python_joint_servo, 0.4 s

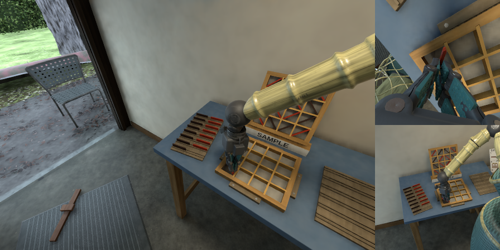R joints 135 25 37 124 121 53 51, 595 -143 59, -12 -3 -99, 26 -97 -1, 5. Torso joints 593. Base. Camera 173 -46 608, 76 13 -64, 14 -99 -4
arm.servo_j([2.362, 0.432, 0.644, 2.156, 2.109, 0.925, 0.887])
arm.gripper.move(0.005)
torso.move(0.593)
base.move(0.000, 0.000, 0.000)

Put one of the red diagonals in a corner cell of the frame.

arm.servo_j([2.332, 0.425, 0.646, 2.136, 2.130, 0.944, 0.867])
arm.gripper.move(0.000)
